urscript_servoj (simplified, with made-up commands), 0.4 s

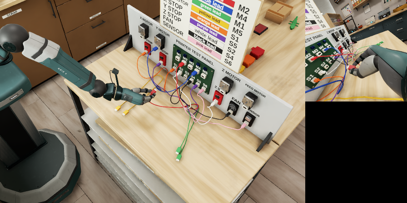R joints -44 50 92 -34 76, 572 554 81, 10 92 -39, 99 -11 0, 4, tips 15 33 125, 16 59 125, 6 45 62. Torso joints 612. Base. Camera 1144 25 1009, -45 42 -78, 69 72 -1
servoj([-0.7749, 0.8710, 1.6125, -0.5978, 1.3235])
rq_move(245)
set_thumb([0.015, 0.033, 0.125])
set_index([0.016, 0.059, 0.125])
set_middle([0.006, 0.045, 0.062])
set_torso([0.612])
set_base([0.000, 0.000, 0.0000])

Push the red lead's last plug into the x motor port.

servoj([-0.7735, 0.8741, 1.6080, -0.5951, 1.3239])
rq_move(255)
set_thumb([0.016, 0.046, 0.120])
set_index([0.018, 0.045, 0.120])
set_base([-0.038, 0.000, 0.0009])
